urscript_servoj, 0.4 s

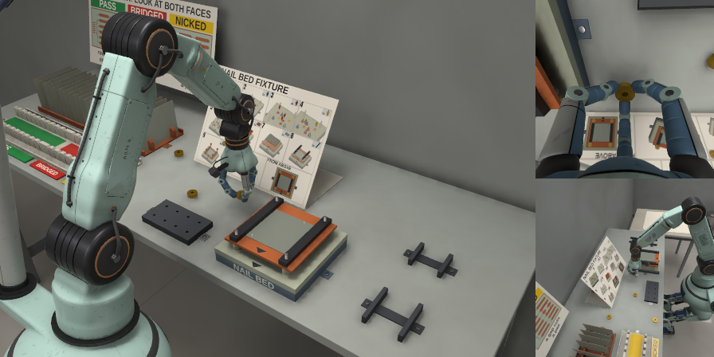R joints -4 16 112 -1 41 -54, 421 26 55, 0 0 -100, 53 85 0, 23, tips 0 -19 146, 17 10 146, -18 10 146. Torso joints 179. Base. Camera -411 -712 853, 65 51 -56, 60 -80 -4
servoj([-0.0620, 0.2802, 1.9533, -0.0227, 0.7177, -0.9369])
rq_move(214)
set_thumb([0.000, -0.019, 0.146])
set_index([0.017, 0.010, 0.146])
set_middle([-0.018, 0.010, 0.146])
set_torso([0.179])
set_base([0.000, 0.000, 0.0000])

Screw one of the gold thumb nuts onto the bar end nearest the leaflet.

servoj([0.0239, 0.2085, 1.9258, -0.0025, 0.8186, -1.7644])
rq_move(241)
set_thumb([0.000, 0.002, 0.135])
set_index([-0.007, -0.004, 0.130])
set_middle([0.007, -0.005, 0.130])
